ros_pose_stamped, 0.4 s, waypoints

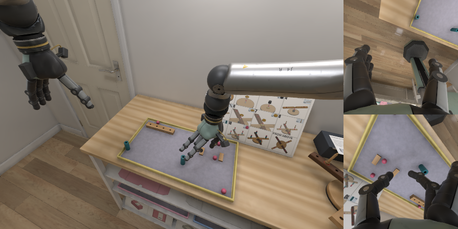R 543 -84 121, 0 0 -100, -50 87 0, 33, tips 0 -26 145, 23 103 129, 0 24 146, -23 101 131. L 471 367 354, 0 0 -100, 0 -100 0, 126, tips 0 76 145, 23 -74 147, 0 -74 147, -23 -74 147. Base. Camera 140 11 612, 77 9 -64, 11 -99 0
right_pose: {position: {x: 0.5426, y: -0.0835, z: 0.1207}, orientation: {x: 0.256, y: -0.967, z: -0.001, w: 0.002}}
right_gripper: {position: 0.0327}
right_thumb: {thumb_x: 0.0000, thumb_y: -0.0260, thumb_z: 0.1446}
right_index: {index_x: 0.0230, index_y: 0.1026, index_z: 0.1290}
right_middle: {middle_x: 0.0000, middle_y: 0.0243, middle_z: 0.1460}
right_ring: {ring_x: -0.0230, ring_y: 0.1005, ring_z: 0.1311}
left_pose: {position: {x: 0.4709, y: 0.3669, z: 0.3544}, orientation: {x: 1.000, y: 0.000, z: -0.001, w: 0.000}}
left_gripper: {position: 0.1261}
left_thumb: {thumb_x: 0.0000, thumb_y: 0.0757, thumb_z: 0.1449}
left_index: {index_x: 0.0230, index_y: -0.0741, index_z: 0.1465}
left_middle: {middle_x: 0.0000, middle_y: -0.0741, middle_z: 0.1465}
left_ring: {ring_x: -0.0230, ring_y: -0.0741, ring_z: 0.1465}
base: {forward: 0.0000, left: 0.0000, turn_left: 0.000}

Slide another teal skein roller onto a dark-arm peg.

right_pose: {position: {x: 0.5319, y: 0.0071, z: 0.0901}, orientation: {x: 0.257, y: -0.966, z: -0.002, w: 0.000}}
right_gripper: {position: 0.0329}
right_thumb: {thumb_x: 0.0000, thumb_y: -0.0266, thumb_z: 0.1445}
right_index: {index_x: 0.0230, index_y: 0.1025, index_z: 0.1292}
right_middle: {middle_x: 0.0000, middle_y: 0.0246, middle_z: 0.1460}
right_ring: {ring_x: -0.0230, ring_y: 0.1035, ring_z: 0.1281}
left_pose: {position: {x: 0.4704, y: 0.3676, z: 0.3544}, orientation: {x: 1.000, y: 0.000, z: -0.001, w: 0.000}}
base: {forward: -0.0001, left: 0.0001, turn_left: 0.000}
